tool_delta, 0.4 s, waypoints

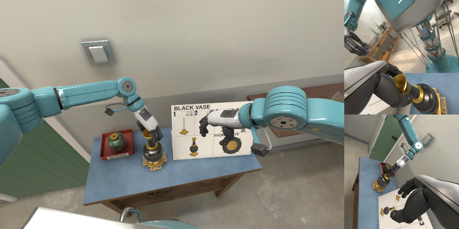R 135 411 259, 0 100 0, -78 0 63, 46, tips 15 17 124, 24 77 125, 6 78 126. L -92 523 336, -1 100 0, -82 -1 57, 41, tips 15 -19 125, 24 -75 125, 7 -75 126. Base. Camera 1494, 0 76 66, 100 0 0

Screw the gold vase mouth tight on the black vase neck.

R500500500500500500501t500501500i500500500m500500500 L501500499500500413501t500500500i500500500m500500500 B500500500
